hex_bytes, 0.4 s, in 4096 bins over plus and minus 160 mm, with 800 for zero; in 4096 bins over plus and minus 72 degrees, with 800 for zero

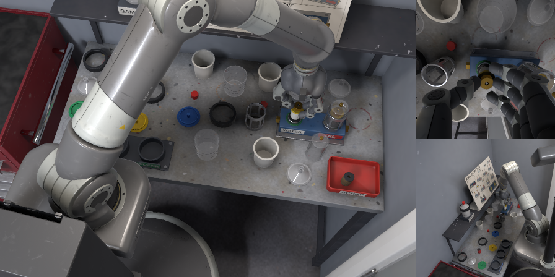R 236 1074 640, 6 100 0, 99 -6 -14, 20, tips 0 -20 175, 30 14 176, 0 23 179, -30 13 176. Base. Camera 1199, -1 90 45, 100 1 0

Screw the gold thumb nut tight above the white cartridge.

8238148017FB7ADD4FF77800800800800800800800800800800800800800800800
